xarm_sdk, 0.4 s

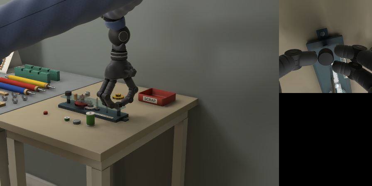R 711 -239 50, 0 0 -100, -99 14 0, 25, tips 0 -25 158, 15 23 159, -15 22 159. Base. Camera -244 -1187 506, 72 64 -29, 67 -74 2
arm.set_servo_cartesian([710.9, -239.0, 50.1, 179.9, -0.2, -98.3])
arm.set_gripper_position(139)
arm.move_thumb(0.0, -24.6, 157.9)
arm.move_index(15.2, 22.9, 159.3)
arm.move_middle(-15.2, 22.5, 159.0)
base.move(0.0, 0.0, 0.0)

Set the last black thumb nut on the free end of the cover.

arm.set_servo_cartesian([694.8, -250.4, 49.5, 179.8, 0.0, -96.6])
arm.set_gripper_position(179)
arm.move_thumb(0.0, -28.8, 159.0)
arm.move_index(15.2, 26.1, 160.2)
arm.move_middle(-15.2, 25.9, 160.0)
base.move(0.0, -0.1, 0.0)
